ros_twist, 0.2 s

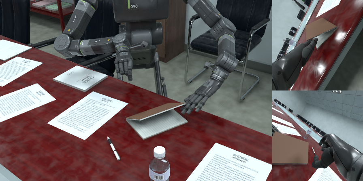R 530 -109 148, 64 5 -77, 77 -6 63, 27, tips 16 18 106, 16 75 107, 6 44 74, -10 40 66, -21 39 60. L 621 180 25, 26 -3 -97, -35 93 -12, 30, tips 56 -104 74, 26 -144 97, 4 -154 102, -18 -145 98, -40 -121 88. Camera 1675 -189 796, -85 7 -52, 11 99 -4

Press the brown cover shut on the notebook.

right_twist: {linear: {x: -0.007, y: -0.133, z: -0.016}, angular: {x: 0.11, y: 0.44, z: -0.43}}
right_gripper: {position: 0.027}
right_thumb: {thumb_x: 0.000, thumb_y: 0.000, thumb_z: 0.000}
right_index: {index_x: 0.000, index_y: 0.000, index_z: 0.000}
right_middle: {middle_x: 0.000, middle_y: 0.000, middle_z: 0.000}
right_ring: {ring_x: 0.000, ring_y: 0.000, ring_z: 0.000}
right_little: {little_x: 0.000, little_y: 0.000, little_z: 0.000}
left_twist: {linear: {x: 0.017, y: 0.025, z: -0.137}, angular: {x: -0.20, y: -0.10, z: 0.20}}
left_gripper: {position: 0.029}
left_thumb: {thumb_x: 0.000, thumb_y: 0.000, thumb_z: 0.000}
left_index: {index_x: 0.000, index_y: 0.005, index_z: 0.000}
left_middle: {middle_x: 0.000, middle_y: 0.000, middle_z: 0.000}
left_ring: {ring_x: 0.000, ring_y: 0.000, ring_z: 0.000}
left_little: {little_x: 0.000, little_y: 0.000, little_z: 0.000}
